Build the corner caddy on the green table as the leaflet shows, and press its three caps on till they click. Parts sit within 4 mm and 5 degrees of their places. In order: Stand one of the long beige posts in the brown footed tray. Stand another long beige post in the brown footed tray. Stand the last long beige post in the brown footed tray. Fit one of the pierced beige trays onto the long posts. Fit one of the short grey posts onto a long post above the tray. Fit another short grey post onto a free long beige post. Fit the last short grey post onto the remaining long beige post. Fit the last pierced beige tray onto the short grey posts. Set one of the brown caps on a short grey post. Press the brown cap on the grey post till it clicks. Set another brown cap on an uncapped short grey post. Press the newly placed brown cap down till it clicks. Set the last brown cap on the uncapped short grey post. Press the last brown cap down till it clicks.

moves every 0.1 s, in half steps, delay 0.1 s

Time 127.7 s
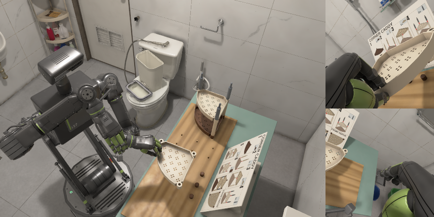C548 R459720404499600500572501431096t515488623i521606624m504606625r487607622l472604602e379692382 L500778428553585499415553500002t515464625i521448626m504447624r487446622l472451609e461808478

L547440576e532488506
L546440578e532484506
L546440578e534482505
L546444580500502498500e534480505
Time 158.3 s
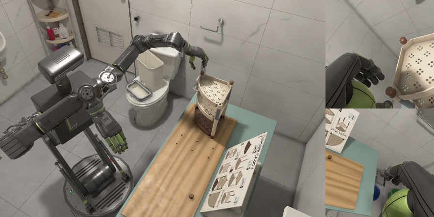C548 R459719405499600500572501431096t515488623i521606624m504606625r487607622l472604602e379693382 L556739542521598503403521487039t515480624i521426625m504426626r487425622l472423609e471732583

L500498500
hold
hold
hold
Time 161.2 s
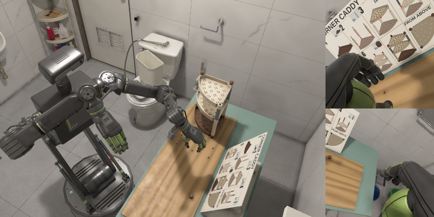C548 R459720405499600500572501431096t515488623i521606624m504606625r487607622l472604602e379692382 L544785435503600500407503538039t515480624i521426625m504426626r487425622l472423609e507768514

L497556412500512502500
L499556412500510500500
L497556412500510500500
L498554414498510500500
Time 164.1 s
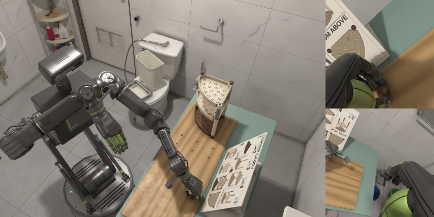C548 R459720404499600500572501431096t515488623i521606624m504606625r487607622l472604602e379692382 L542825393500600500416500555017t515471625i521439626m504439626r487441622l472437610e494777479

L498482502t500495498i500501499m500502498l500506500
L498466502t501490497i499502499m500503498
L498446502t501488497i499502499
L498438500t500491498
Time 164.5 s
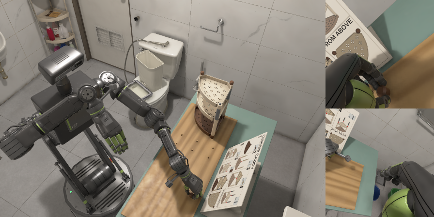C548 R459720404499600500572501431096t515488623i521606624m504606625r487607622l472604602e379692382 L542820393500600500416500554015t515470624i521439625m504439626r487446622l472443610e495776479

L498456500t500493499i500504499
Li500505498
L498496502
hold
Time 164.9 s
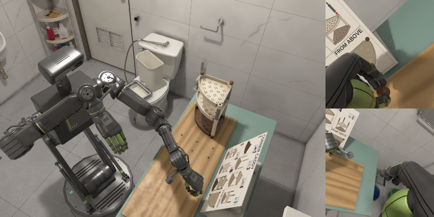C548 R459720404499600500572501431096t515488623i521606624m504606625r487607622l472604602e379692382 L542813393500600500416500554015t515470625i521439625m504439626r487446622l472443610e496773479

L500494504
L506480523500498500500
L517464543500494500500
L525450564498492500500
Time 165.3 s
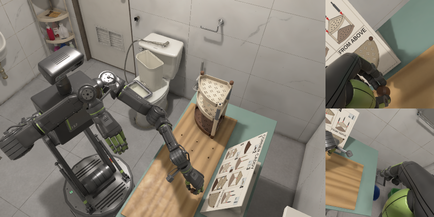C548 R459720404499600500572501431096t515488623i521606624m504606625r487607622l472604602e379692382 L543811396500600500415500553015t515470625i521440625m504439626r487446622l472443610e497773481

L529442574498490500500
L532436581500490500500t499492497i500503499e530478560
L532436579500490500500t499491497i500504499
L532434579500490500500t500490497m500505498
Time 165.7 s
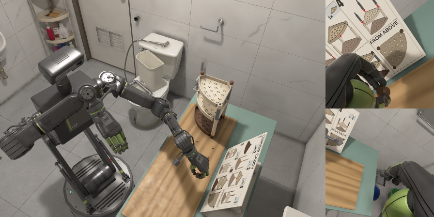C548 R459720405499600500572501431096t515488623i521606624m504606625r487607622l472604602e379692382 L550799412500600499412501547015t515469624i521439625m504439626r487446622l472443610e503770493

L530436578500490500500t500493498i500504499m500504498
L530434576500490500500
L531434574500488502500m500504499
L530432576500488502500i499503499
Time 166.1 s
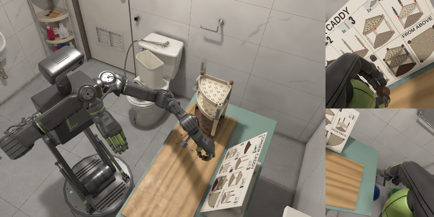C548 R459720405499600500572501431096t515488623i521606624m504606625r487607622l472604602e379692382 L558785428500600498408501540015t515469624i521440625m504439626r487446622l472443610e507766504

L531434574502490500500
L531432572502490500500
L531432572500490500500
L529432574500490500500
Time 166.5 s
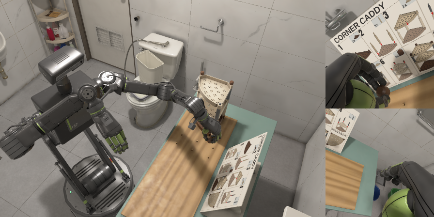C548 R459720405499600500572501431096t515488623i521606624m504606625r487607622l472604602e379692382 L565771444500600499405500532015t515469624i521439625m503439626r487446622l472443610e509759512

L529432574502488500500
L531432574500488500500
L529434574500488500500e502458524
L526440580502488500500
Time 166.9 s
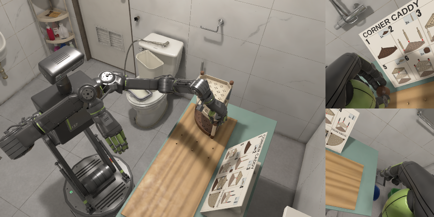C548 R459720405499600500572501431096t515488623i521606624m504606625r487607622l472604602e379692382 L572758460499600498403500524015t515469624i521439625m503439626r487446622l472443610e510752518

L526444584502488500500
L524456584500488500500
L520464578500488500500
L514476561500490500500
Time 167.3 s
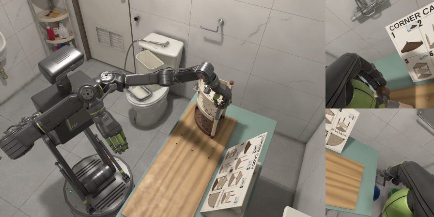C548 R459720405499600500572501431096t515488623i521606624m504606625r487607622l472604602e379692382 L579747478499600499401499515015t515469624i521439625m503439626r487446622l472443610e510744524

L505484540502494500500
L501492520
hold
hold
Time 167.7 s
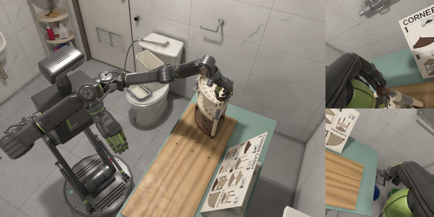C548 R459720405499600500572501431096t515488623i521606624m504606625r487607622l472604602e379692382 L580745486499600499401499511015t515469624i521439625m503439626r487446622l472443610e510742527

hold
Lt499493498m501505498
L496496502
hold
L494494500
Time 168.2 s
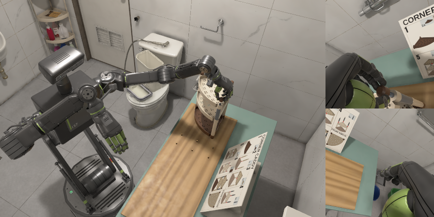C548 R459720405499600500572501431096t515488623i521606624m504606625r487607622l472604602e379692382 L580745486499600500401499511015t515469624i521439625m504439626r487446622l472443610e510742527

hold
L496496500
hold
Li500504499
L496504500500500496500t500492498
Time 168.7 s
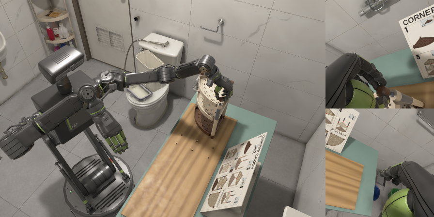C548 R459720405499600500572501431096t515488623i521606624m504606625r487607622l472604602e379692382 L580744486499600500401499511015t514470624i521439625m504439626r487446622l472443610e510742527

L496516500505500492500
L496522500507500492500
L496520500
L496516500
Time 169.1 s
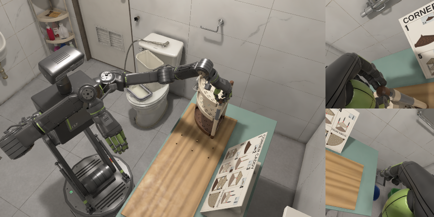C548 R459720405499600500572501431096t515488623i521606624m504606625r487607622l472604602e379692382 L580748486503600503401503512015t514470624i521440625m504439626r487446622l472443610e509745529

L496516500
L496514500
hold
Lt500491498
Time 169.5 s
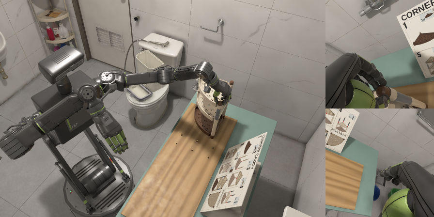C548 R459720405499600500572501431096t515488623i521606624m504606625r487607622l472604602e379692382 L580752486503600502401503512015t514470624i521440625m504439626r487446622l472443610e509748531

Lt500490498i500504499
hold
Lt500495499i500502499m500503499
L498496500t500501500i499500500m500501500
L498490500t500503500i500498500m500498500r500498500l500498500
L498482500t500504500i500496500m500496500r500495500l500495500
L492474499500500496500t500510499i500489500m500487499r500483500l499486500
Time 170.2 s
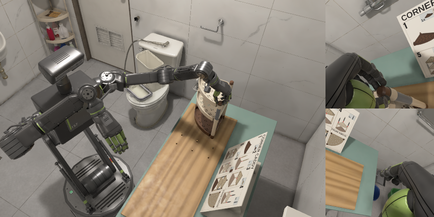C548 R459720405499600500572501431096t515488623i521606624m504606625r487607622l472604602e379692382 L580751486503600503401502512018t515471625i521439625m504439626r487446622l472443610e509747530

L482470499499500490500t500510500i500488500m500487499r500481500l500483500
L472478498495500486500t500507500m500491499
L458494495493500481500t500502500m500497500l501492499
L460508493495500482500
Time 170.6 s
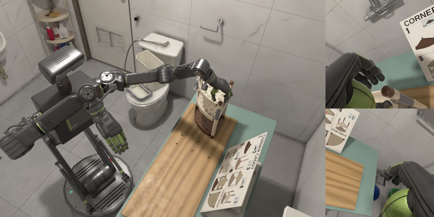C548 R459720404499600500572501431096t515488623i521606624m504606625r487607622l472604602e379692382 L578747485509600501401509512040t514481624i521427625m504426625r487427622l472426610e509747533

L474514496497500484500
L490520497497500490500
L496530500
L496538500e490508523
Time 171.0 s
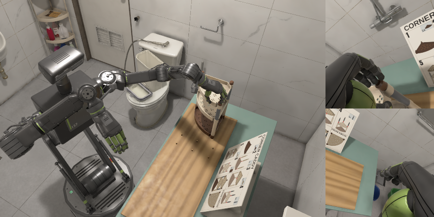C548 R459719405499600500572501431096t515488623i521606624m504606625r487607622l472604602e379692382 L573749484521598498403521511040t514481624i521426625m504425625r487425622l472423609e506752541

L498546498
L500548498m500502502
L502546498m500504503
Lm500506504
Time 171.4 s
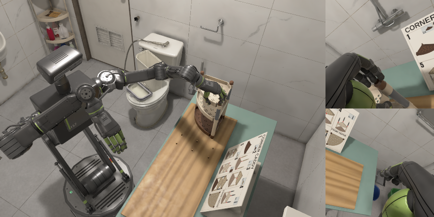C548 R458719405499600500572500431096t515488623i521606624m504606625r487607622l472604602e379692382 L572751485526597496404526511042t514481624i521426625m504422622r487425622l472423609e505752545

L506544498m500507504
L506532498m500508505
L504512498
L504480498m500507505
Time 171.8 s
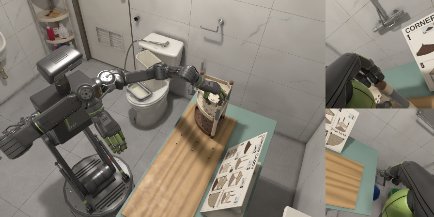C548 R458719405499600500572500431096t515488623i521606624m504606625r487607622l472604602e379693382 L572751485526596497404526511041t514481624i521426625m504423623r487425622l472423609e505752545

L504442498
L500426500m500502500
L492452499m500498498
Lm500496497
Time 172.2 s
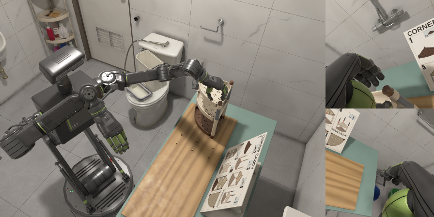C548 R460720405499600500572501431096t515488623i521606624m504606625r487607622l472604602e379693382 L574741484521598498403521511038t514481624i521426625m504430628r487425622l472423609e507748538

hold
hold
hold
hold
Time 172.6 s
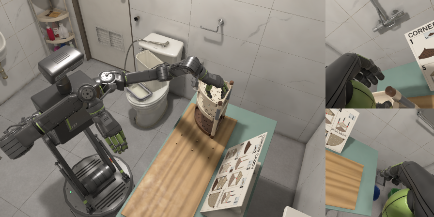C548 R459719405499600500572501431096t515488623i521606624m504606625r487607622l472604602e379692382 L573739485521598498403521511040t514481624i521426625m504426625r487425622l472423609e508747537

L498498496
hold
L498498500
hold
